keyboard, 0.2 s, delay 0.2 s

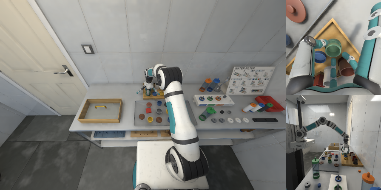R 58 766 679, 0 100 0, 8 0 100, 55, tips 0 -36 146, 112 -37 130, 21 29 147, -21 29 146, -112 -37 130. Base. Camera 820, 0 77 64, 100 0 0

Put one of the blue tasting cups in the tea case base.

> d27 r6 s31 q2 z3 index 1 0 -1
